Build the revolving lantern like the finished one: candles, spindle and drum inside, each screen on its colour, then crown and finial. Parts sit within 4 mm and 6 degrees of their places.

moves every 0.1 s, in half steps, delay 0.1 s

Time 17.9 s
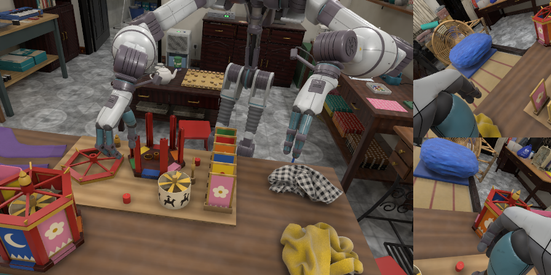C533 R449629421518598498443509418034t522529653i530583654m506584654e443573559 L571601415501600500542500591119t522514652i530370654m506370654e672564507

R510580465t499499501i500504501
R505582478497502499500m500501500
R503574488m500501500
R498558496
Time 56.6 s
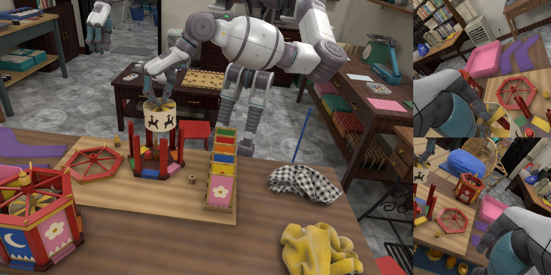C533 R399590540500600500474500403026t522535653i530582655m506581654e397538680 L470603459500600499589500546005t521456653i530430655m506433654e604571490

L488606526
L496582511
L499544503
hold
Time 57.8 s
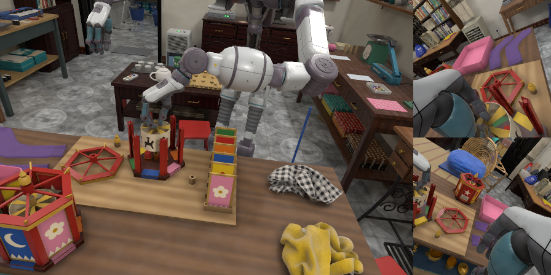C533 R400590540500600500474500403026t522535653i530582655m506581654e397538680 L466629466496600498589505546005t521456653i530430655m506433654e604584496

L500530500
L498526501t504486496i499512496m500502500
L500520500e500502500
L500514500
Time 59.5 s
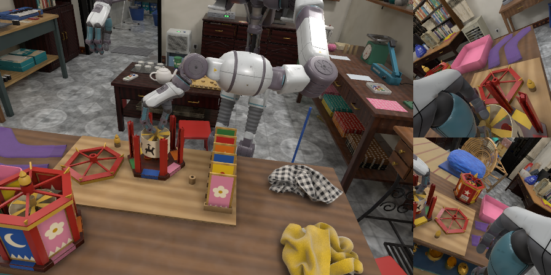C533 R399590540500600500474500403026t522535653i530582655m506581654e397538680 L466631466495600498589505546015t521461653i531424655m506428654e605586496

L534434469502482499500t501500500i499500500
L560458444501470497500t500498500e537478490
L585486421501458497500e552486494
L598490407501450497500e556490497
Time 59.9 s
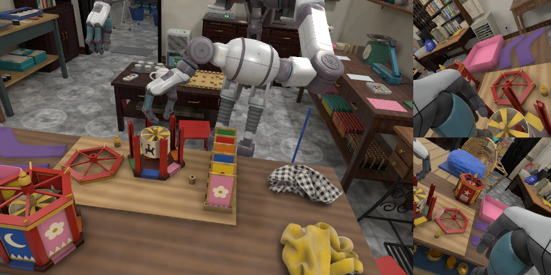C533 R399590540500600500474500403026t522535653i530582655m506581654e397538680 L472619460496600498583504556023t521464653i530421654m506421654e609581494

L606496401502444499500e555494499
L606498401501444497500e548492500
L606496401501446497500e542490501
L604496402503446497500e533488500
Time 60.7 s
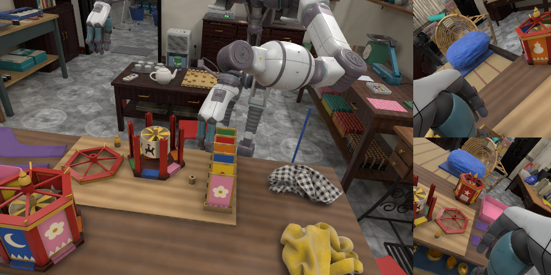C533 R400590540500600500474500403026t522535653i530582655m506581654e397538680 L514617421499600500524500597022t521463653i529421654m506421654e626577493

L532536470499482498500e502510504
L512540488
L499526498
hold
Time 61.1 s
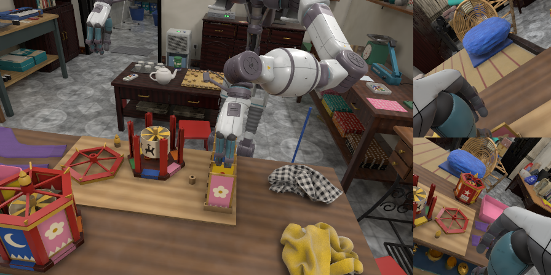C533 R400590540500600500474500403026t522535653i530582655m506581654e397538680 L522622413500600500509500600022t521463653i529421654m506421654e627578494

hold
hold
hold
L506512495t500497500i500503500m500503500
L511526491500498500500t500498500i500501500m500501500
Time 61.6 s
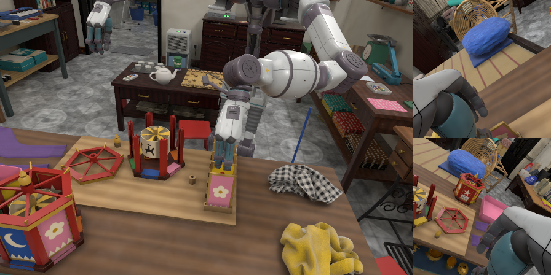C533 R400590540500600500474500403026t522535653i530582655m506581654e397538680 L522624413500600500509500600022t521463653i529421654m506421654e627579494

L513548490t501494499i500504499m500502500
L506560493t500499500i500501500
L503554497t500497500i500502500
L500538500t500502501i500499501
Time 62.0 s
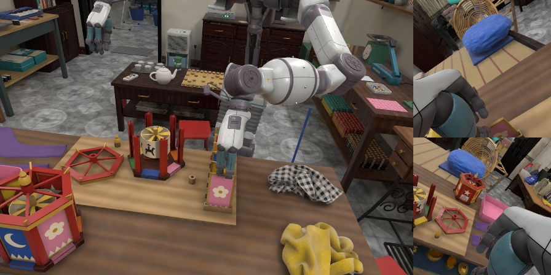C533 R400590540500600500474500403026t522535653i530582655m506581654e397538680 L524632412500600500508500600015t522459653i529424654m506423654e627582496

L500516500t500498500i500502500m500501500
Lt500501500i501500500
hold
Li500499500
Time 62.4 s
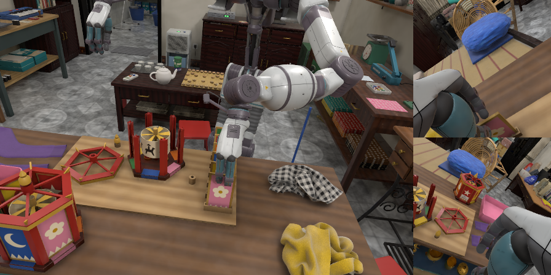C533 R399590540500600500474500403026t522535653i530582655m506581654e397538680 L525637412500600500508500600014t522459653i530425655m506424654e627584497

hold
Lt500497500i500503500m500503500
Lt500496500i500505500m500504500
Lt500496500i500505500m500504500
Lt500496500i500505500m500505500
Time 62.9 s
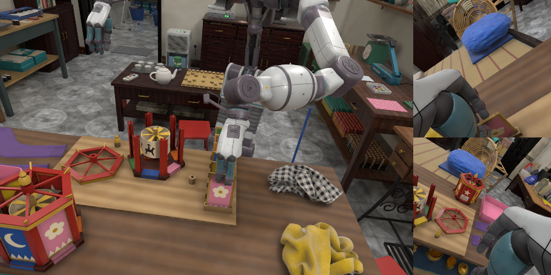C533 R399590540500600500474500403026t522535653i530582655m506581654e397538680 L525637412500600500508500600009t522457653i530428655m506427654e627584497

Lt500496500i500505500m500504500
Lt500496500i500505500m500505500
Lt500501500i500501500m500505500
Lt500496499i500503499m500500499
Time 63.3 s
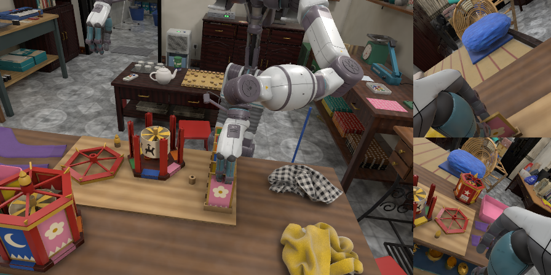C533 R400590540500600500474500403026t522535653i530582655m506581654e397538680 L525637412500600500508500600003t522455654i530432655m506432655e627584497

L500502500t501490497i500506498m500501499
Lt501484495i499509496m501502498
L500492500
L500474500i499510496m500505498e503484492
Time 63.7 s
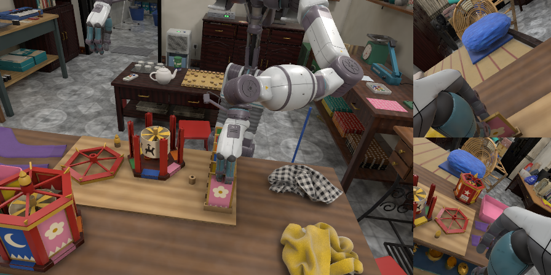C533 R400590540500600500474500403026t522535653i530582655m506581654e397538680 L525637412500600500508500600000t522453653i530433655m506432654e627584497

L498446501m500505498e506474489
L498418501500502500500e506464484
L494394507500510500500e508458483
L487370515500522500500e511448480
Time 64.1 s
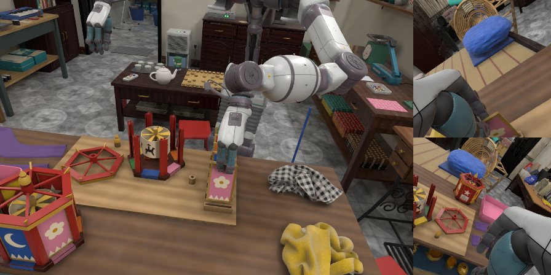C533 R399590540500600500474500403026t522535653i530582655m506581654e397538680 L524625412500600500509500600000t521453653i529433655m506432654e628580495

L470368531502540499500e513446481
L455384547502562499500e513452485
L446414555502578499500e510464489
L443438557501586502500e505474491
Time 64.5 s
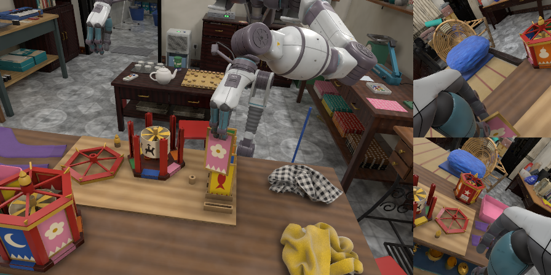C533 R400590540500600500474500403026t522535653i530582655m506581654e397538680 L518601419501600499540500592000t521453653i529433655m506432654e630570491

L442464560503586501500e495484494
L440474561501586502500
L437476560501586502500
L438482561503588501500
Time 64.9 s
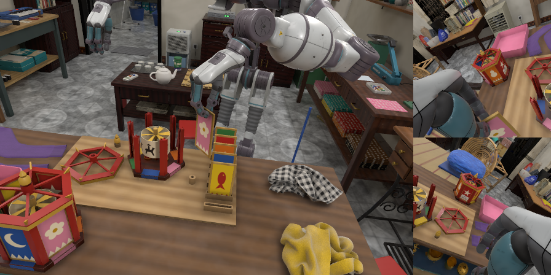C533 R400590540500600500474500403026t522535653i530582655m506581654e397538680 L506592431501600499585500553000t521453653i529433655m506432654e630565490

L440480561503588501500
L438478561503586501500
L438480561503586501500
L438482561502586499500
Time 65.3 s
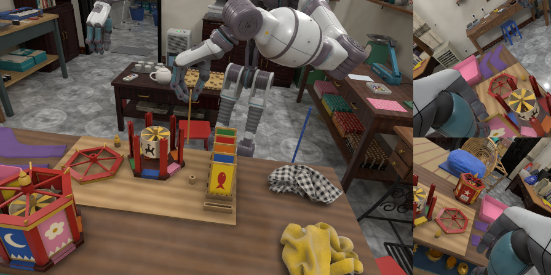C533 R400590540500600500474500403026t522535653i530582655m506581654e397538680 L494588443500600499600500496000t521453653i529433655m506432654e618564488

L444488554502578499500
L453502546502564499500e416484499
L468522530502544499500e444494502
L484534514500522500500
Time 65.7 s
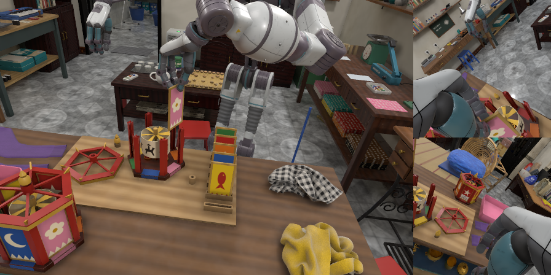C533 R399590540500600500474500403026t522535653i530582655m506581654e397538680 L484587453500600499586500449000t521453653i529433655m506432654e600561487

L497534503
hold
L500504500502500499500
hold
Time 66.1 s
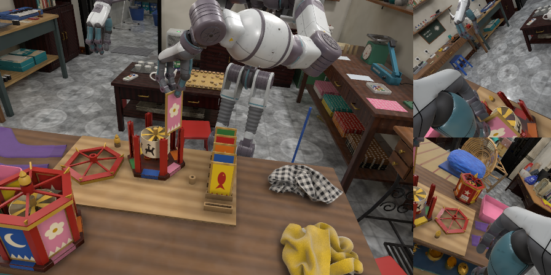C533 R400590540500600500474500403026t522535653i530582655m506581654e397538680 L483592454500600500583500444000t521453653i529433655m506432654e597563488

hold
hold
hold
L502512499
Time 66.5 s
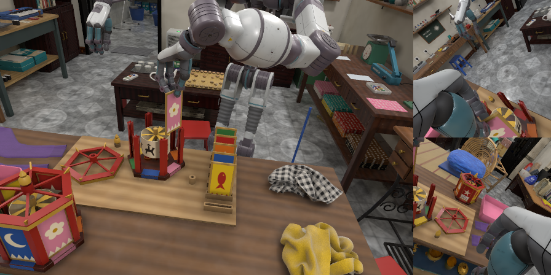C533 R399590540500600500474500403026t522535653i530582655m506581654e397538680 L483592454500600500583500444000t521453653i529433655m506432654e596563488

L500524500
L500536500
L498542501
L500566500
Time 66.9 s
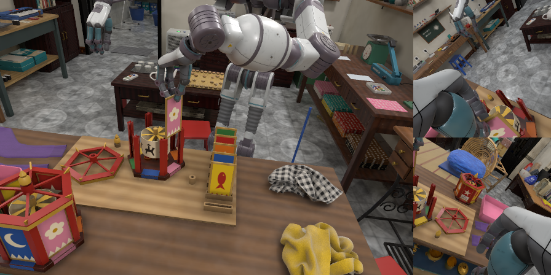C533 R400590540500600500474500403026t522535653i530582655m506581654e397538680 L483597454500600500583500444000t521453653i529433655m506432654e596565488

L500590500
L499608498e504546518
L500612500e504544518
L500604500498500501500e501540517
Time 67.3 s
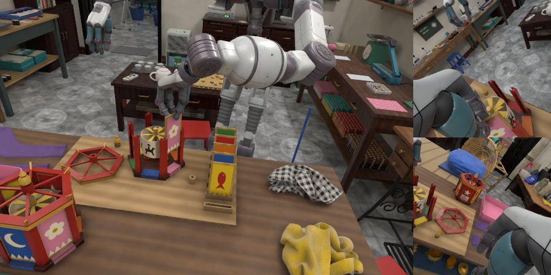C533 R400590540500600500474500403026t522535653i530582655m506581654e397538680 L483616454500600500583500444000t521453653i529433655m506432654e596573491

L500590500e499536516
L500564500
L500538500
L500518500
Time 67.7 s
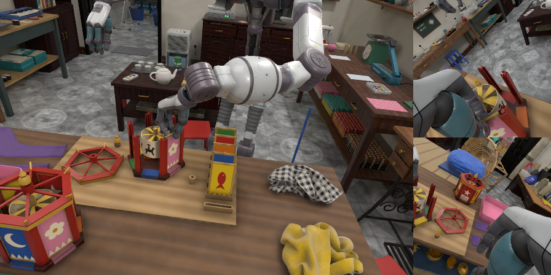C533 R399590540500600500474500403026t522535653i530582655m506581654e397538680 L483632454500600500583500444000t521453653i529433655m506432654e596580494

hold
hold
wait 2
Lt501493498i500505499m500502499
L500500500t499500500i500501500m500501500
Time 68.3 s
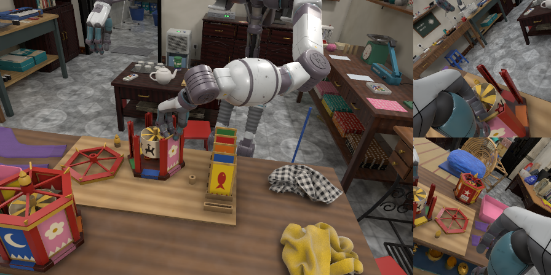C533 R400590540500600500474500403026t522535653i530582655m506581654e397538680 L483633454500600500583500444001t521453653i529432655m506432654e596580494

Lt500501500i500499500m500499500
hold
L501498497t500500499i500499500m500499500
L502494499t500501500i500499500m500498500
L500480500t500505500i500494499m500494500
L500464500t500508500i500490499m500491500
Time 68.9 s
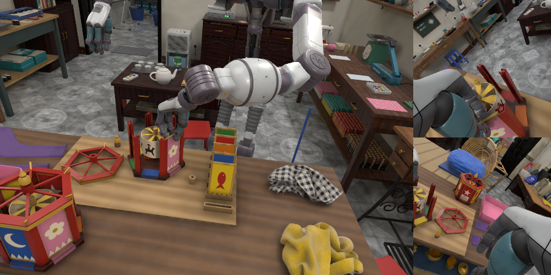C533 R399590540500600500474500403026t522535653i530582655m506581654e397538680 L483633454500600500583500444005t521455653i529431655m506430654e596580494

L501440497500496500500t500510500i500489500m500490500
L507428497500488500500t500506500
L521440488500470500500
L537464476501448502500e578496493
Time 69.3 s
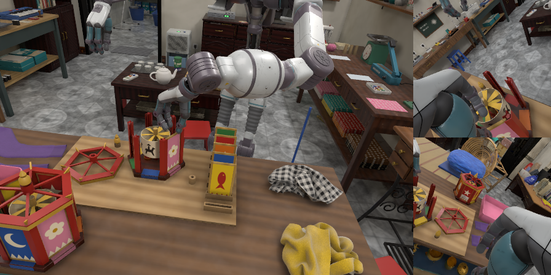C533 R399590540500600500474500403026t522535653i530582655m506581654e397538680 L483622454500600499585500447025t521465653i529419654m506419654e598577493

L549488469503432501500
L554496464501424502500
L556500463501420502500
L554500464500420500500
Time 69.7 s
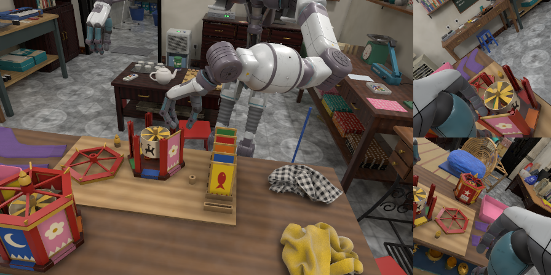C533 R400590540500600500474500403026t522535653i530582655m506581654e397538680 L492617448501600500599499486027t521465653i529419655m506419654e615577492

L553498467500420500500
L552500465498420501500
L554500464498420501500
L554502464500420500500
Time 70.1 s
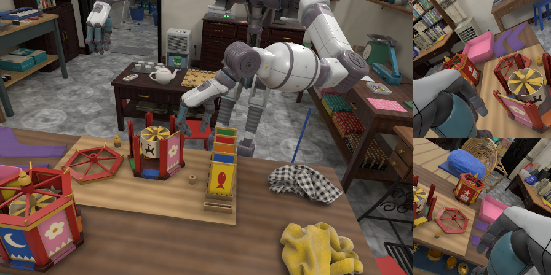C533 R399590540500600500474500403026t522535653i530582655m506581654e397538680 L503617441500600500591500541027t521465653i529419655m506419654e630578495

L554500464500420500500
L554502464499420498500e509506505
L554502464499420498500
L551502463499422498500
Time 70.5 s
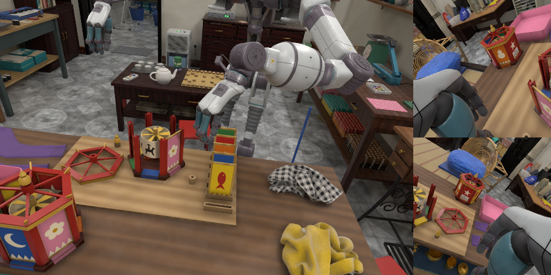C533 R400590540500600500474500403026t522535653i530582655m506581654e397538680 L514617434499600501555500583027t521465653i529419655m506419654e635580497

L543512469499434498500
L534526478500450496500
L519538489500472496500
L506540495500488496500
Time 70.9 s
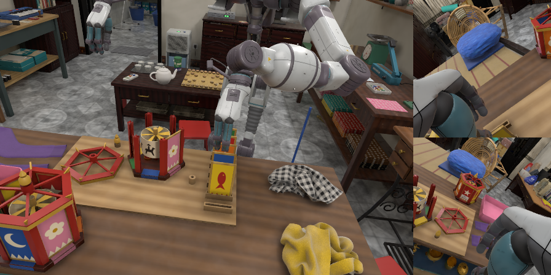C533 R400590540500600500474500403026t522535653i530582655m506581654e397538680 L523619427498600500513500599027t521465653i529419655m506419654e632583497

L502528499
L500512500
hold
hold
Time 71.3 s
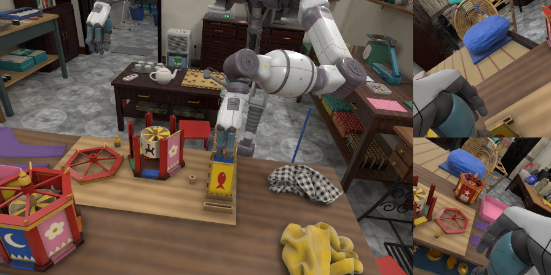C533 R399590540500600500474500403026t522535653i530582655m506581654e397538680 L524624427500600500507500600027t521465653i529419655m506419654e631585498

hold
L505512496t500496500i501503500m500503500
L509526491t500495500i501505500m500505500e511502504
L512548492t500495500i500505500e512510508
L508558494t500496500i500505500m500505500e509516511
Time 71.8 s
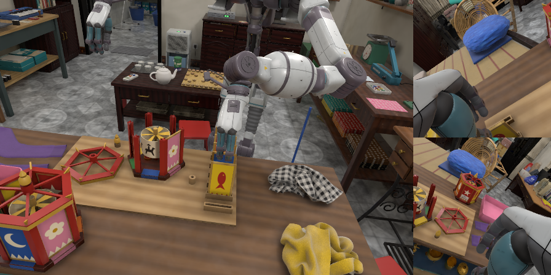C533 R399590540500600500474500403026t522535653i530582655m506581654e397538680 L524626426501600500507500600021t521462653i530421655m506421654e632586499

L504556498t500496500i500505500m500505500
L499536498t500496500i500505500m500505500
L498516501t500496500i500505500m500505500
Lt500496500i500506500m500505500
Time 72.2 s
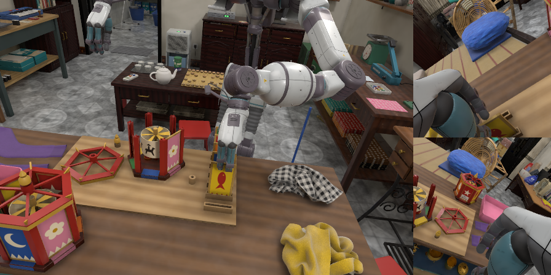C533 R400590540500600500474500403026t522535653i530582655m506581654e397538680 L525636425500600500507500600010t521457653i530428655m506427654e632589500

Lt500496500i500506500m500505500
Lt500501500i500505500m500505500
L500502500t501495498i500503498m500501499
L500500500t501488496i499505497m500501498
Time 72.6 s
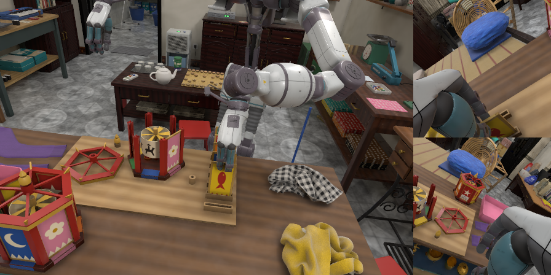C533 R400590540500600500474500403026t522535653i530582655m506581654e397538680 L525637425500600500507500600003t521456654i530433656m506433655e632589501

L500486500t501484495i499507497m500502498
L500464500i499508497
L500436500i500509496m501504498
L498414501500504500500
